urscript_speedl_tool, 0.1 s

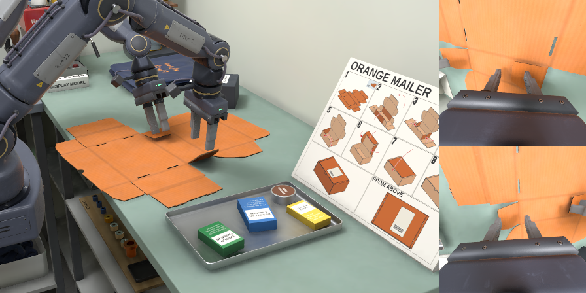R -43 556 1271, -9 99 12, -59 -15 79, 50. L -160 592 1430, 26 90 -34, -54 43 72, 50. Base. Camera 625, 0 41 91, 100 0 0

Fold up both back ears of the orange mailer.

speedl(in_tool([0.004, -0.119, 0.147, -0.86, 0.02, 0.01]), a=5) # right
rq_move(139) # right
speedl(in_tool([0.002, -0.003, 0.000, 0.00, 0.00, 0.00]), a=5) # left
rq_move(138) # left
set_base([0.000, 0.000, 0.00])
